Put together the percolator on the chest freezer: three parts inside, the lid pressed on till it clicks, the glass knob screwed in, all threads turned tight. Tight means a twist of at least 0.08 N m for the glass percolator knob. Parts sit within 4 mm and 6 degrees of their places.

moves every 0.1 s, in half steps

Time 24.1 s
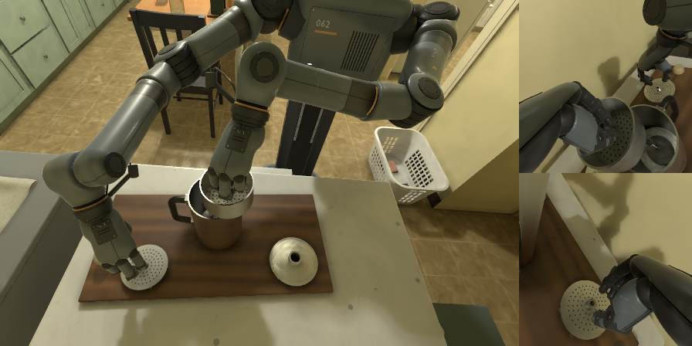C552 R443641300500600500553500415028t517525624i526569624m506569625r487540566e456588404 L492604324500600501531499595004t517465624i524443625m506445624r486458556e587576366

L466508521e473488512
L477510514e483488507
L487514508e493490502
L492518504e498494499
L497520501
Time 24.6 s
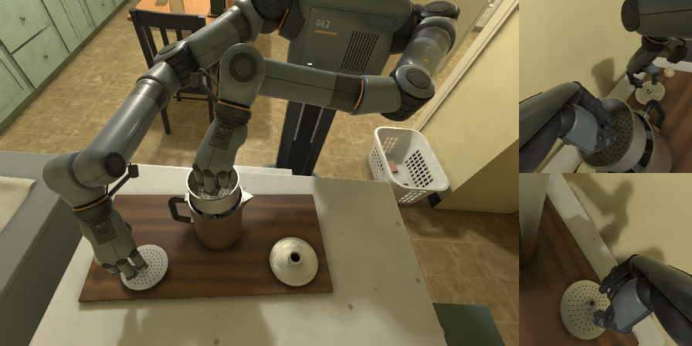C552 R443641300500600500553500415028t517525624i526569624m506569625r487540566e456588404 L486607327500600500531500595004t517465624i524443625m506445624r486458556e582573368

L500518500t500489497m500503499r500499500
L501512503
hold
hold
L500498500
L500502500
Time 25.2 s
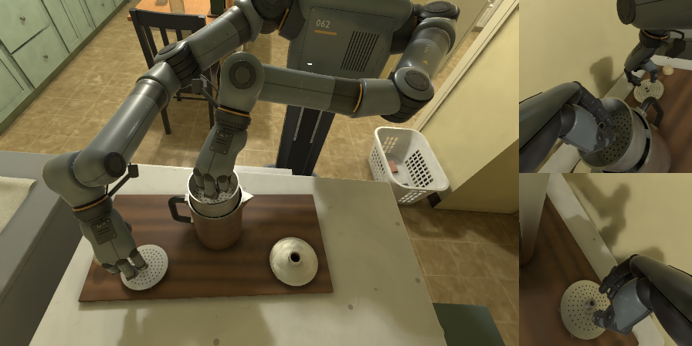C552 R443641300500600500553500415028t517525624i526569624m506569625r487540566e456588404 L486610327500600500531500595004t515465624i524444625m506445624r486457556e583575368

L503516499
L503534499
L503544499
L500548500e503508499
L500546500e506496496
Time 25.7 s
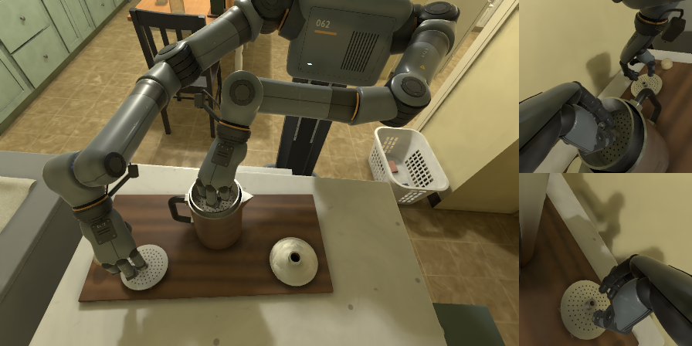C552 R443641300500600500553500415028t517525624i526569624m506569625r487540566e456588404 L486619327500600500531500595004t515465624i524444625m506445624r486457556e583578368

L500542500e503504499
L502534501e502510501
L502526501t502492497i500506498
Lt501497499i500502499m500501499
L502508501t500501500i500499500m500499500
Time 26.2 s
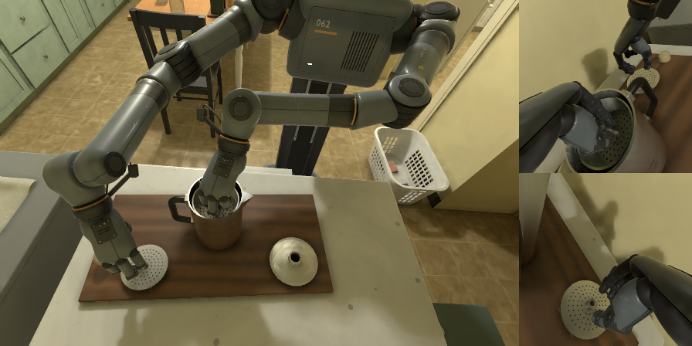C552 R443641301500600500553500415028t517525624i526569624m506569625r487540566e456588404 L486626327500600500531500595005t516465624i524444625m506445624r486457556e584579368

Li500498500m500498500
Lt500502500i500498500m500497500
Lt500502500i500498500m500497500
Lt500505500i501493500m500494501r500501502
Lt501504500i501495500r500501505
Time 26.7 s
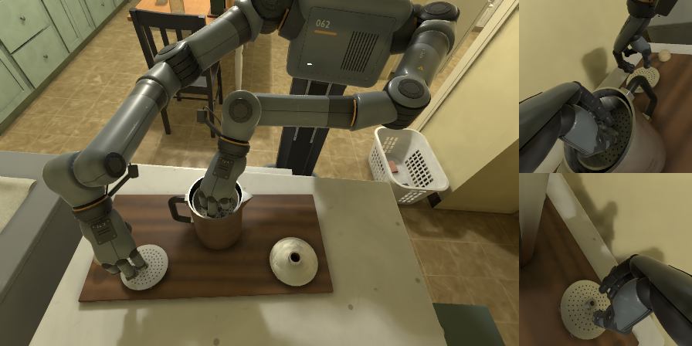C552 R443641300500600500553500415028t517525624i526569624m506569625r487540566e456588404 L486627327500600500531500595012t515469624i525440625m506441624r486457557e584580368

Lt501502500m500496500r500501505
Lr500501505
Lt501499500r500501505
Lr500501504
Lr500501503
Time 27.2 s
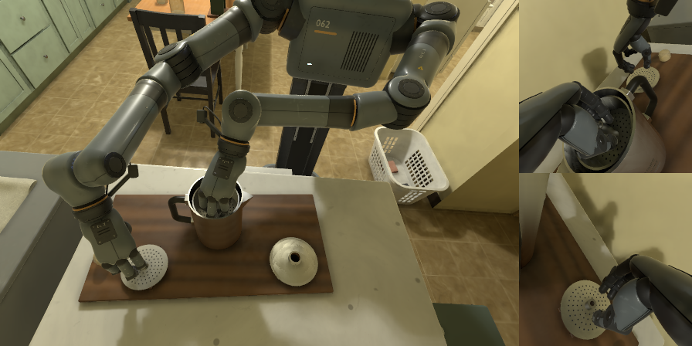C552 R443641300500600500553500415028t517525624i526569624m506569625r487540566e456588404 L486627327500600500531500595018t517471624i525436625m506437624r487459565e584580368

Lr500501502
hold
R500502500 L500494500
R505512497 L500472500500498500500
R509522492 L500446500t500502500i500498500m500498500
R506530494 L502426501500496500500t500507500i501493500m500492500
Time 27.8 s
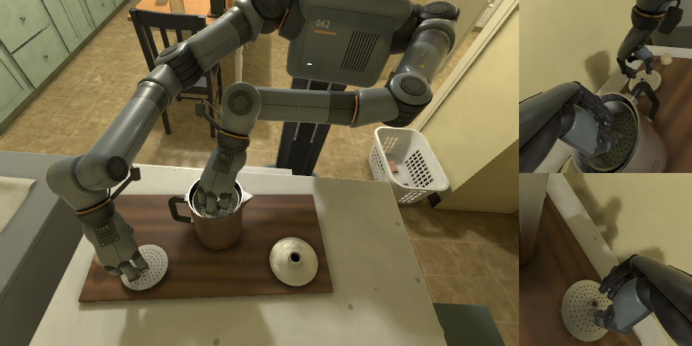C552 R444644300500600500553500415028t517525624i526569624m506569625r487540566e457589403 L486622327500600500530500595018t517471624i525436625m506436624r487460567e584577368

R503532497 L509422497500494500500t500511500i501489500m500489500
R503530499 L531436489500494500500
R500524500t500504500i500498500m500497500 L555460478501494498500m500495500e548484475
R502514501t500507500i500496500m500495500 L578488466
Rm500495500 L593510459500496500500
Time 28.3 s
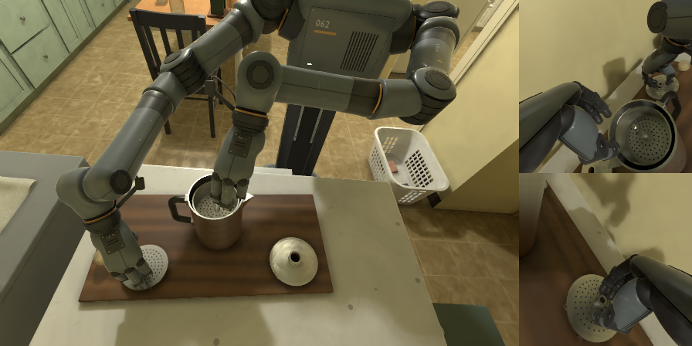C552 R444651299500600500553500415024t516527624i525568624m506567625r487540566e459591401 L497608323500600500525500597040t517481624i526425625m506425624r487460567e593572363

Rt500506500i500496500m500495500 L598528458500494500500
Rt500505500i500496500m500495500 L595538459500494500500
Rt500505500i500496500m500495500 L588548461500494500500e580528492
Rt500505500i500501500m500495500 L583558464501494498500e574526499
Rt501506500i500501500m500495500 L576570468501494498500e564530504
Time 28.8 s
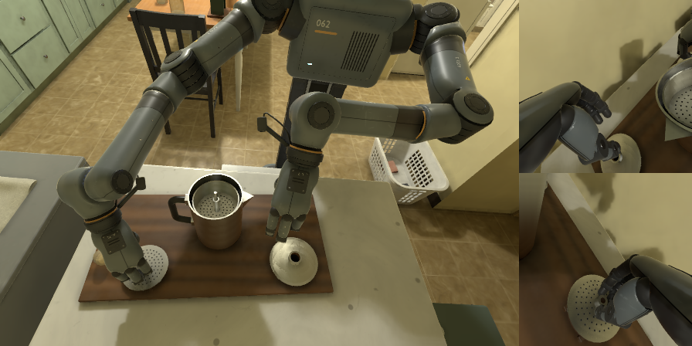C552 R445650299500600500553500415012t516533624i525564625m506559625r487540566e459591401 L522619313500600500520500598040t517481624i526425625m506425624r487460567e615581359

Rt501501500m500494500 L566580471501494498500
Rm500497500 L547582479500494500500
Rt501507498i500496499m500498498 L532578485500494500500
Rt501513496i500494499m500497497r500500497 L517566493500494500500
Rt501517494i499493498m500495497 L506548496
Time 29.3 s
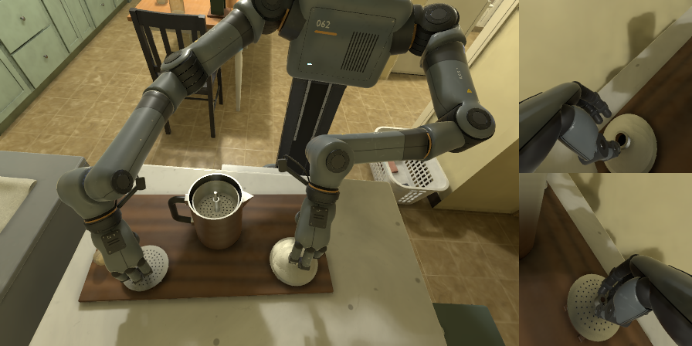C552 R445650299500600500553500415008t517536624i525565625m506556624r487540566e459591401 L534640308500600500515500599040t517481624i526425625m506425624r487460567e624590362

Rt501515495r500500497 L500528500500498500500
Ri499492498r500500497 L500510500
Rt502512496m500499499r500500497
hold
Rr500500497
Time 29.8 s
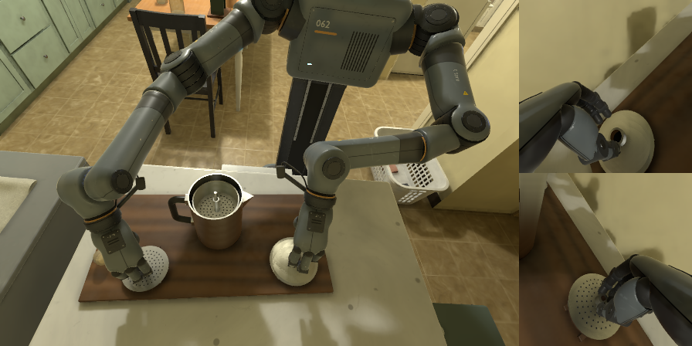C552 R445651299500600500553500415005t516538623i525566625m506553623r487540561e459591401 L534643308500600500514500599040t517481624i526425625m506425624r487460567e624592363

hold
R500488500
R500464500m500499500r500501498
R502434501i499489497
R508412502e474466517
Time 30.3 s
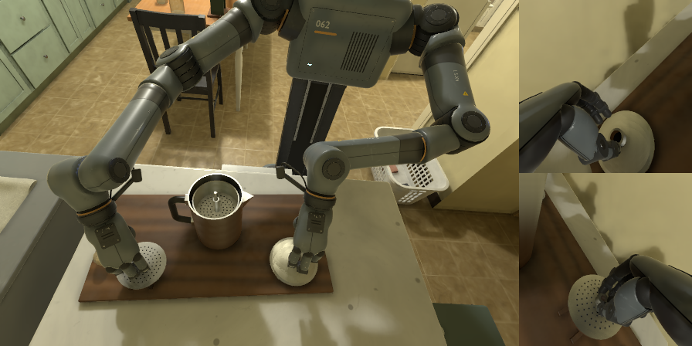C552 R445641299500600500553500415004t516539623i525566625m506553623r487541558e457589403 L534643308500600500514500599040t517481624i526425625m506425624r487460567e624592363

R513400506r500501499
R520398511
R529402516
R539408521
R553422530
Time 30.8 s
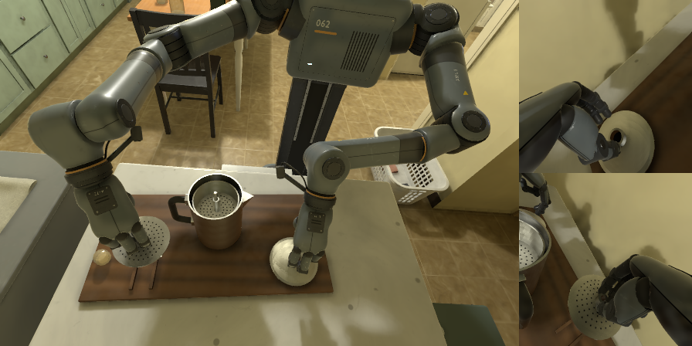C552 R451617303499600500553500415004t515539623i525566625m506553623r487542557e449580410 L534643308500600500514500599040t517481624i526425625m506425624r487460567e623592363

R567438538
R574454543
R574472543e480484538
R566486536
R554494528
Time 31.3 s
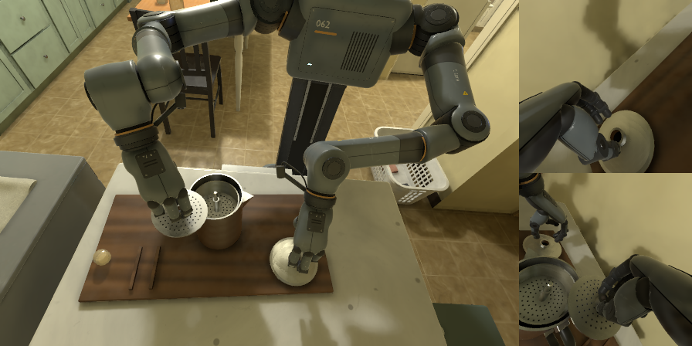C552 R471606314499600499553500415004t515539623i525566625m506553623r487542557e443576420 L534643308500600500514500599040t517481624i526425625m506425624r487460567e624592363

R534498519t504511496m500500501r500501499
R514498509
hold
R500500500501500498500
hold
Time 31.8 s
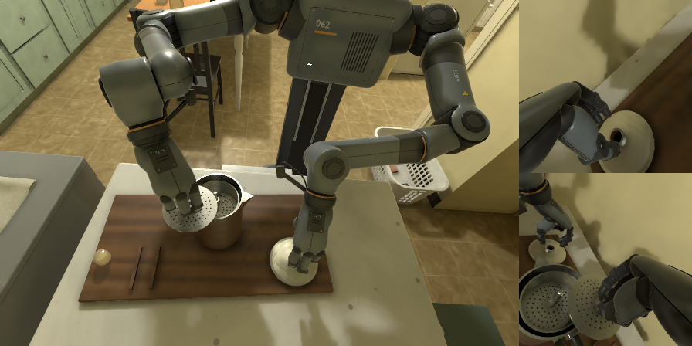C552 R474606316500600500553500415005t516539623i525566625m506554624r486543556e443576422 L534643308500600500514500599040t517481624i526425625m506425624r487460567e624592363

R506500506
R515500518
R526502529
R538502539
R537504541
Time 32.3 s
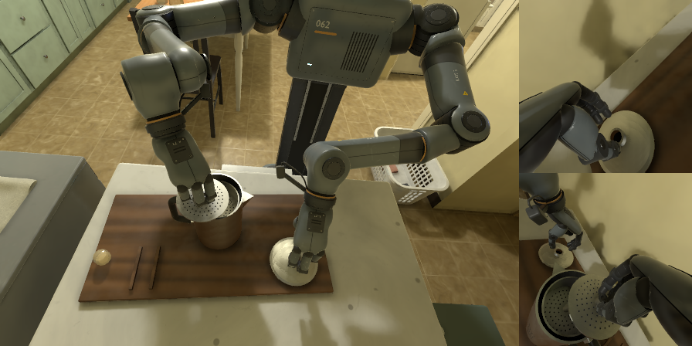C552 R480606323500600500553500415005t516539623i525566625m506554624r486543556e441575427 L534643308500600500514500599040t517481624i526425625m506425624r487460567e624592363

R533504534
R524506524
R513510513t503510497i499488496
R504514506
R501516503
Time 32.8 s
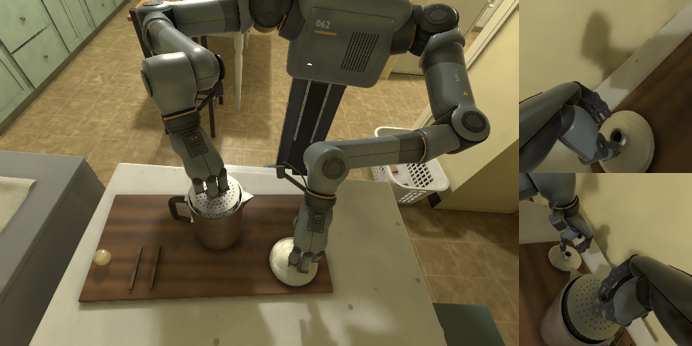C552 R484609328500600500553500415005t516538623i525565625m506553624r486543556e440575431 L534643308500600500514500599040t517481624i526425625m506425624r487460567e624592363

R502514501
hold
hold
hold
R497512501
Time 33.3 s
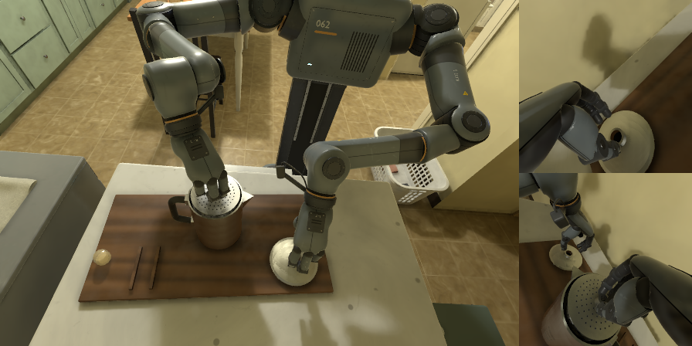C552 R484611327500600500553500415005t516538623i525565625m506553624r486543556e440575431 L534643308500600500514500599040t517481624i526425625m506425624r487460567e624592363

R497524501
R500526500
R500518500t502509498i499492498
R500510500t501503499i500497499
Rt500499500i500501500
